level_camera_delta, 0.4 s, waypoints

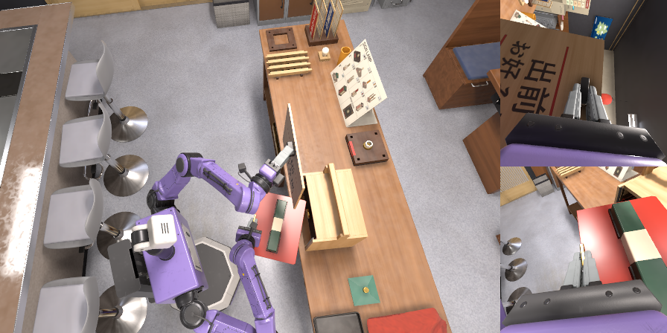R -35 1276 307, 19 65 74, 97 0 -24, 8. L 88 891 445, 63 -2 77, 1 -100 -4, 16. Base. Camera 1602, -4 91 41, 100 4 0

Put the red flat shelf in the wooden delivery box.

R522595553502462498493 L502494497501501499485 B500500500
